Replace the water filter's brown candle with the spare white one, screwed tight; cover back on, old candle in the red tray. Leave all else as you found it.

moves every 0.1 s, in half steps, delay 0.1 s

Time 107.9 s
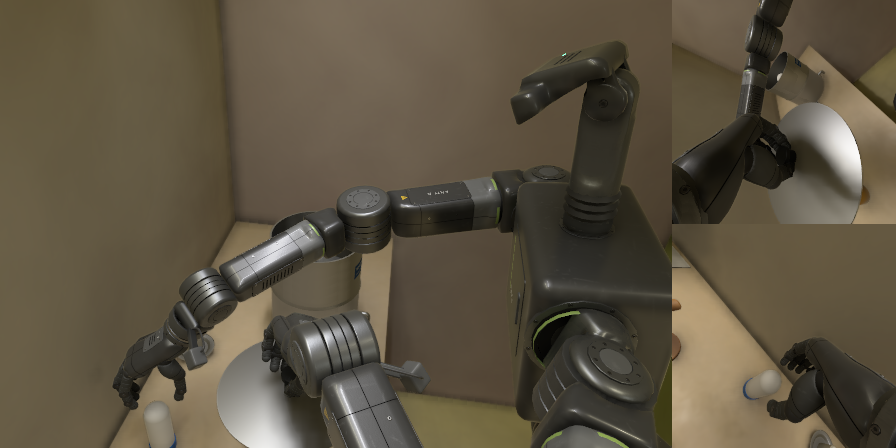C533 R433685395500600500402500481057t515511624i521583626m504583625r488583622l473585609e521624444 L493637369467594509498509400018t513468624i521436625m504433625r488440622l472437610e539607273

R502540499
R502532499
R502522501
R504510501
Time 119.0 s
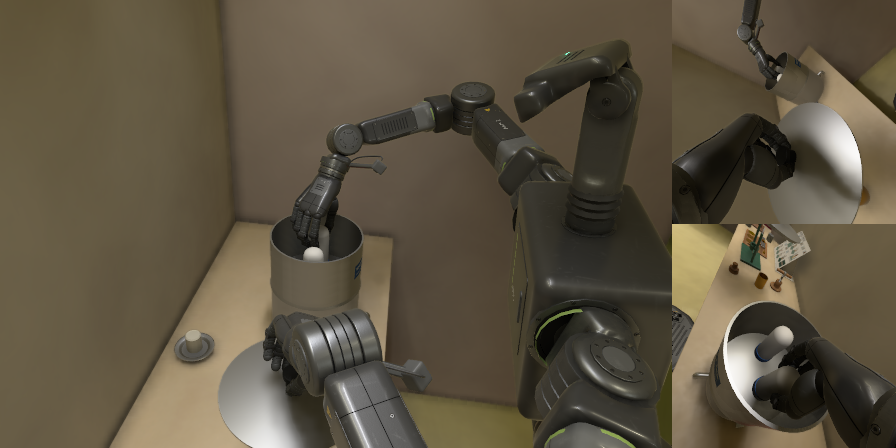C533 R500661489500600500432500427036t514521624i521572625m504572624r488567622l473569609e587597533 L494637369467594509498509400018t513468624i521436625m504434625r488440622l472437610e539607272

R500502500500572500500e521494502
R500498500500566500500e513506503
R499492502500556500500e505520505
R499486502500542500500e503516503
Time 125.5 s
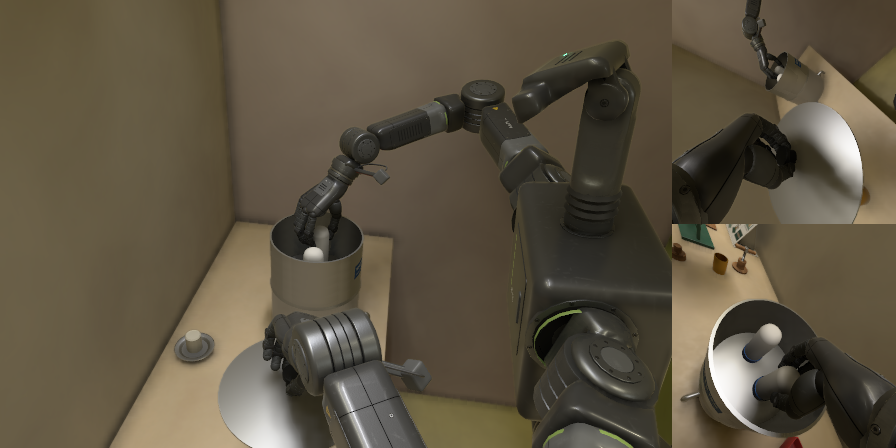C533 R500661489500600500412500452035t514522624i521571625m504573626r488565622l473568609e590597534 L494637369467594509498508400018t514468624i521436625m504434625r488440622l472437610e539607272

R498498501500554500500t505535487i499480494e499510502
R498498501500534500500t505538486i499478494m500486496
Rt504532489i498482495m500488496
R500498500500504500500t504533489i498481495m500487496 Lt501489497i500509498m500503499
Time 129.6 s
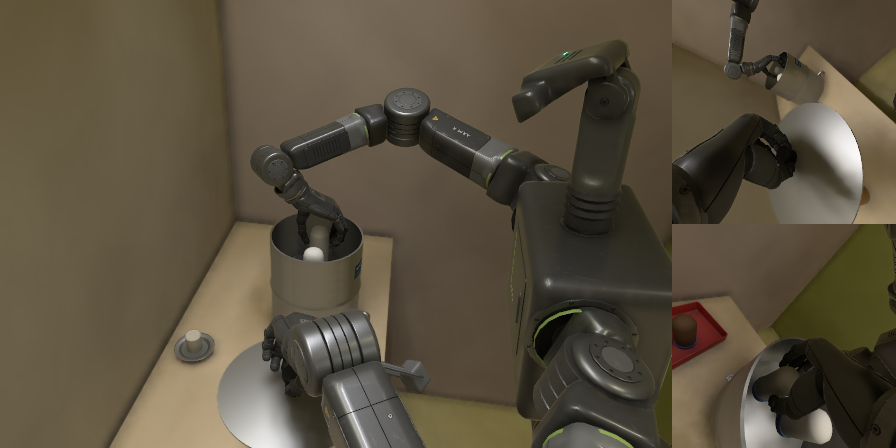C533 R499661490500600500596500528041t515518624i521575626m504574626r488575622l472577609e543597510 L493637369467594509498509400018t514468624i522436626m504434625r488440622l472437610e539606272

Rt500504500i500495500m500494500r500495500l500495500
R502498501500504500500t500499500i500497500m500499499r500495500l500495500
R501498502500520500500t501517497i499491498m500495498r500494500l500495500
R500498500500538500500t503535489i499483495m500490496e500500500
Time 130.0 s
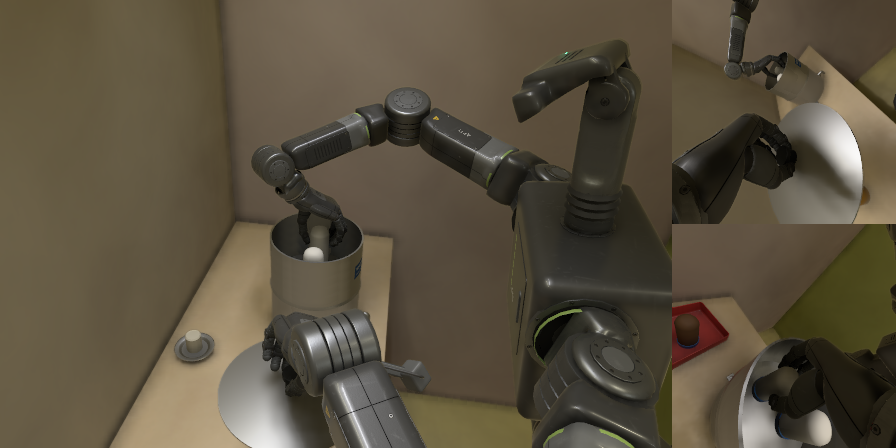C533 R499661490500600500597500525037t515520625i521571626m504572626r488569622l472570609e543597510 L494637369467594509498509400018t514468624i522436626m504434625r488440622l472437610e539606272

R502498501500566500500t505546480i499476492m500486495
R504498501500588500500m500485495
R506498500499604502500t505542483i499474492m501483495r500498500l500498500e529512531
R508498500499606502500t504537486i499476493m501484495
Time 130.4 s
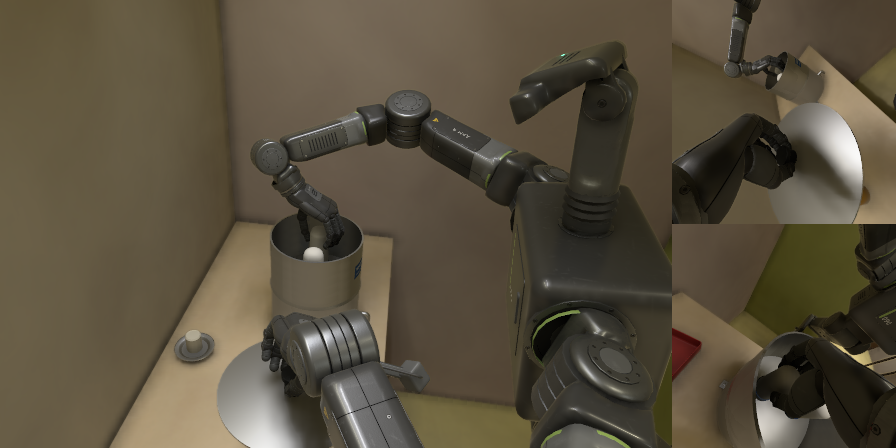C533 R499661490500600501595500470034t515523624i522572626m504572626r488566622l472568609e546599513 L493637369467594509498509400018t514468624i522436626m504434625r488440622l472437610e539607272

R506498498498606501500t503534488i499478494m501485496l500498500e551502542
R506498498500606500500t504539484i498477493m500485495
R503498497500604500500t505543481i498475491m501484494
R503498497500606500500t506545480i498473491m501483494e582504550
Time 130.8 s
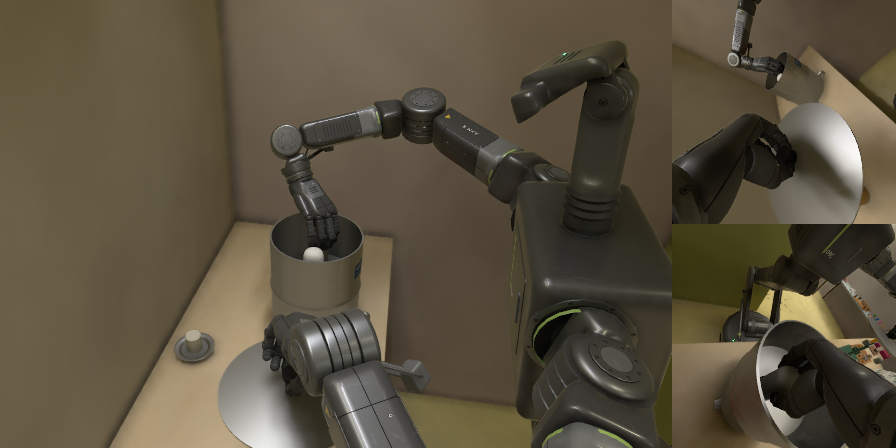C533 R500661490500600501550501414035t515522624i521571626m504572626r488564622l472566609e558600522 L493637369467594509498509400018t514468624i522436626m504434625r488440622l472437610e539607272

R503498497499606502500
R503498497501606502500e590496542
R503498497500608500500
R501498498500606500500t505540483i500475492m501484495e584492527
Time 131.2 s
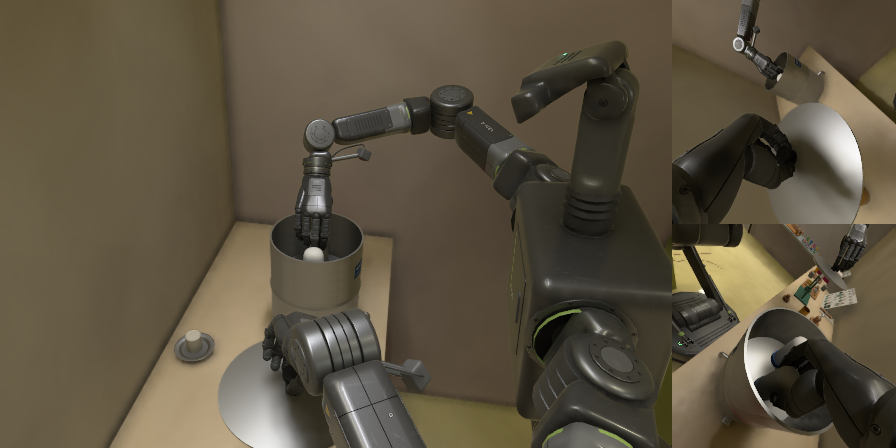C533 R500661490500600501479501402035t515523624i520572626m504572626r488564622l472566609e575599531 L494637369467594509498508400018t514468624i522436626m504434625r488440622l472437610e539607272

R501498498499598502500t505544480i500473491m501483494 Le500504500
R501498498501590502500e556484510
R501498496500582500500
R499498496500576500500m500482494
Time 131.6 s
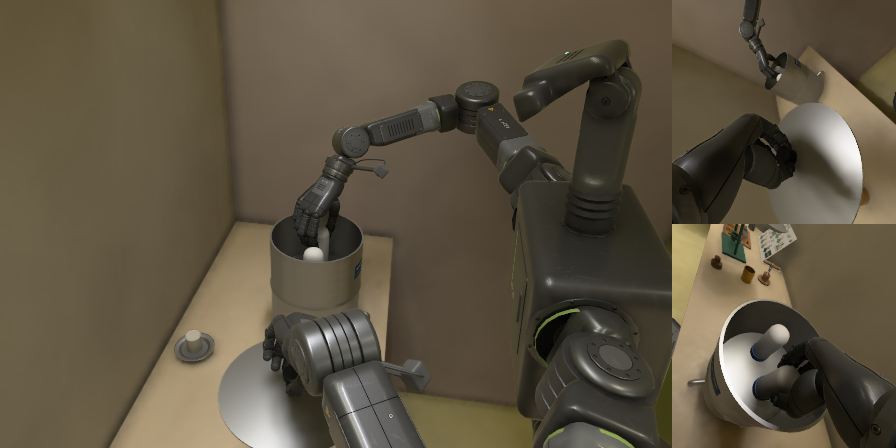C533 R500661489500600500424500434034t514523624i523571626m505573626r488564622l472566609e587597534 L494637369467594509498508400018t514468624i522436626m504434625r488440622l472437610e539607273

R499498498500572500500e518504504
R499498498501566502500e509516504
R498498499502556501500t508544480e499524504
R498498499502538499500
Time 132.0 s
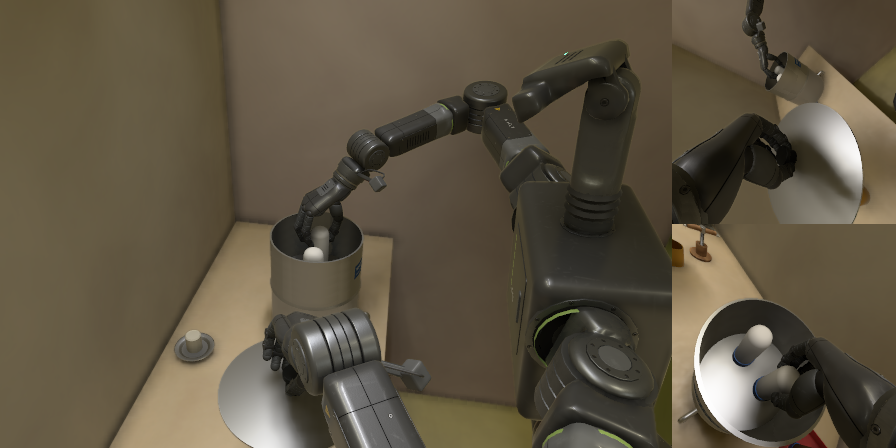C533 R500661489499600500403499474034t514523624i523571626m504573626r488564622l472566609e590599534 L494637369467594509498508400018t514468624i522436626m504434625r488440622l472437610e539608273

R498498501502520499500
hold
hold
hold
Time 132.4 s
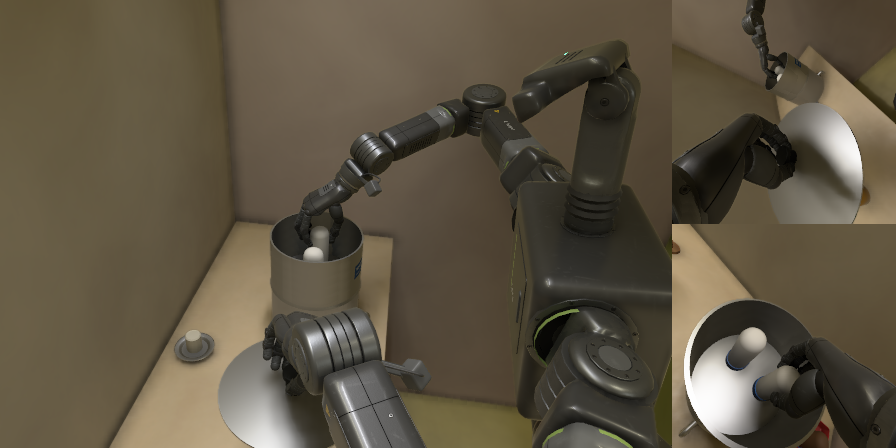C533 R500661489499600500402499483034t515523624i523571626m504573626r488564622l472566609e590600534 L494637369467594509498508400018t514468624i522436626m504434625r488440622l472437610e539608273

Rt504524493i498486496m500491497
R500496500t500499500i500499500m500499500
R500498500i500501500m500501500r500501500l500501500
R500500500502498499500t500499500i501501500m500502500r500502500l500502500
R502500499500494500500t500500499i500502500m500502500r500503500l500503500
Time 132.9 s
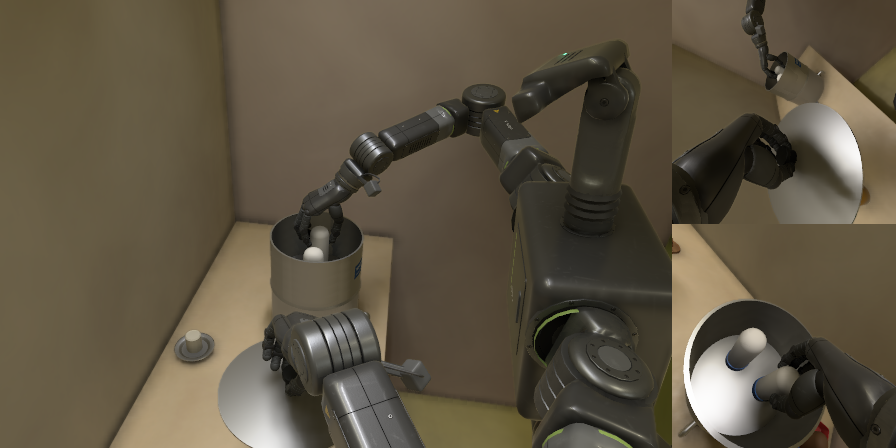C533 R500661489500600500402500482039t514519625i523573626m504574626r488565622l472567609e590600534 L494637369467594509498508400018t514468624i522436626m504434625r488440622l472437610e539608273

R502498499500486500500t500499500i500503500m500503500r500504500l500504500
R501498502500476500500t501492500i499507500m500507500r500512500l500512500
R501500502500462500500i499507500m500507499r500512500l500511500
R502500501500446500500t501496500i499503500m500503499r500509500l500509500
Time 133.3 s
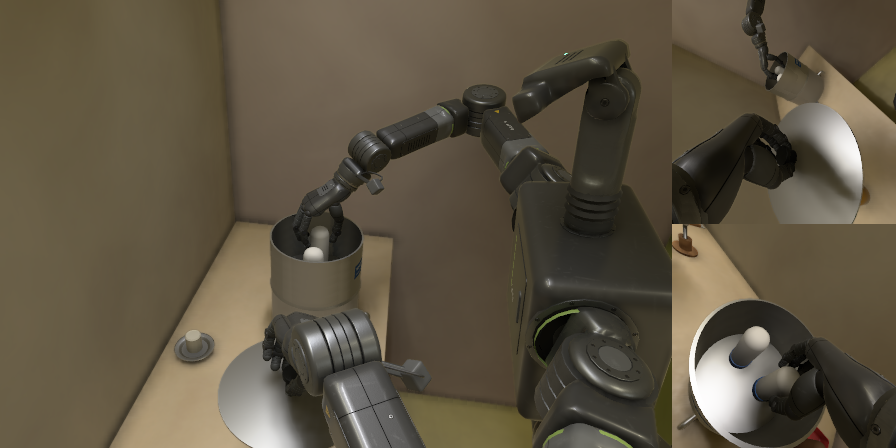C533 R500661489500600500406500466052t515513624i522579626m504581626r488576622l472578609e590600534 L494637369467594509498508400018t514468624i522436626m504434625r488440622l472437610e539608273

R504500501502434499500m500499500
R502496501500426500500t500501500m500498500e479522498
R502498501500414500500t500501500e466534497
R502498501500404500500
